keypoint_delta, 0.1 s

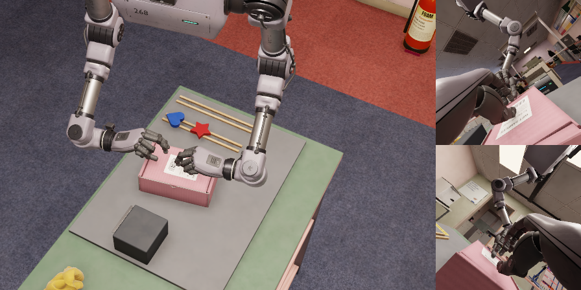R -91 1464 1158, 81 54 -23, 54 -84 -4, 45, tips 15 16 124, 23 75 125, 5 75 125, -11 40 66, -27 38 59. L -18 1488 1136, -70 69 19, 66 72 -18, 12, tips 15 -34 124, 22 -61 125, 5 -61 125, -11 -40 66, -27 -37 59. Base. Camera 1595, 4 77 63, 100 -6 0

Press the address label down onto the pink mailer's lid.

R488488503503496500498504501t500502500i500500501m500500500r500501500l500500500 L500497500518519495486485504t497524502i500500500m500500500r500500500l500500500
